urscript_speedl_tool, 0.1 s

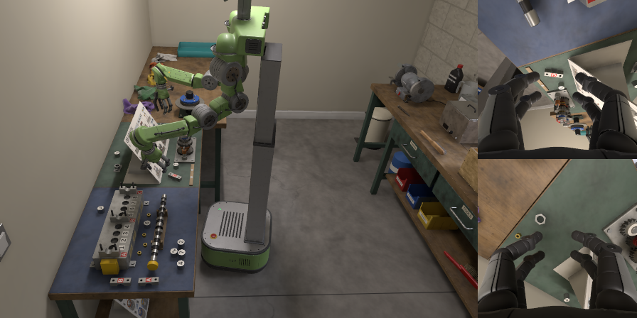R -420 1079 1994, 1 100 -1, 76 -1 -65, 45, tips 18 -31 147, 18 30 147, -18 30 146, -18 -30 147. L -338 1050 1379, 13 91 40, -95 0 32, 55, tips 19 36 146, 18 -36 146, -18 -35 146, -18 35 147. Base. Camera 2023, 3 58 81, 100 -5 0

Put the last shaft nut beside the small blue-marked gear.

speedl(in_tool([0.019, -0.068, 0.092, -0.01, 0.02, -1.26]), a=5) # right
rq_move(164) # right
set_thumb([0.000, 0.000, 0.000]) # right
set_index([0.000, 0.000, 0.000]) # right
set_middle([0.000, 0.000, 0.000]) # right
set_ring([0.000, 0.000, 0.000]) # right
speedl(in_tool([0.000, 0.000, 0.000, 0.00, 0.00, 0.00]), a=5) # left
rq_move(143) # left
set_thumb([0.000, 0.000, 0.000]) # left
set_index([0.000, 0.000, 0.000]) # left
set_middle([0.000, 0.000, 0.000]) # left
set_ring([0.000, 0.000, 0.000]) # left
set_base([0.000, 0.000, 0.00])
